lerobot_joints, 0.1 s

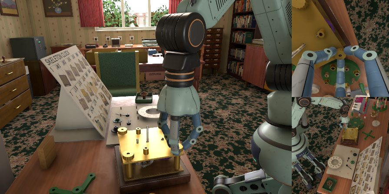R joints -56 19 98 -11 56 -89, 272 401 92, -1 0 -100, -87 50 1, 19, tips 0 -18 146, 16 8 146, -14 9 147. Torso joints 143. Base. Camera 200 816 360, 32 -89 -33, -94 -33 -2
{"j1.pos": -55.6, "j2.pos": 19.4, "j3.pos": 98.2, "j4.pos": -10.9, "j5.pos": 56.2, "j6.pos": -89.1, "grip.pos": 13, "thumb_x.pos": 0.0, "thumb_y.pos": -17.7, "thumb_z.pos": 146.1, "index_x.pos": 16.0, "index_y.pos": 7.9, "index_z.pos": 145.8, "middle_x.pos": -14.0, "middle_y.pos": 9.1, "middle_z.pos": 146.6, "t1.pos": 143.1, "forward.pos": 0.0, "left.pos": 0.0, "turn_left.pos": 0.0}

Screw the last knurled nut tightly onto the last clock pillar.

{"j1.pos": -55.6, "j2.pos": 19.3, "j3.pos": 98.3, "j4.pos": -11.0, "j5.pos": 56.1, "j6.pos": -60.5, "grip.pos": 3, "thumb_x.pos": 0.0, "thumb_y.pos": -4.2, "thumb_z.pos": 139.6, "index_x.pos": -2.2, "index_y.pos": -0.6, "index_z.pos": 135.4, "middle_x.pos": 4.7, "middle_y.pos": -3.0, "middle_z.pos": 134.9, "t1.pos": 143.1, "forward.pos": 0.0, "left.pos": 0.0, "turn_left.pos": 0.0}
